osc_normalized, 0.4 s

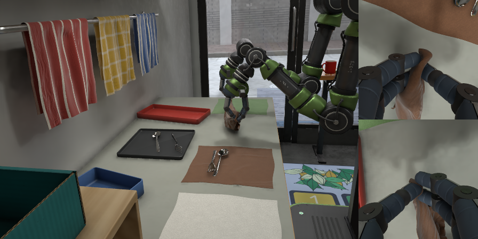R 513 -114 114, 0 0 -100, -100 0 0, 0, tips 0 -4 146, 12 5 148, -12 5 147. L 460 178 111, 1 0 -100, 97 25 0, 0, tips 0 6 145, 12 -6 147, -12 -6 147. Base. Camera 381 1334 515, 24 -91 -33, -97 -24 -6

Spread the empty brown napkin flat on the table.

[0.078, 0.005, -0.139, 0.000, 0.000, 0.000, 0.99, 0.000, 0.000, 0.000, 0.000, 0.000, 0.000, 0.000, 0.000, 0.000, 0.159, -0.024, -0.138, 0.000, 0.000, 0.000, 1.00, 0.000, 0.000, 0.000, 0.000, 0.000, 0.000, 0.000, 0.000, 0.000, 0.000, 0.000, 0.000]
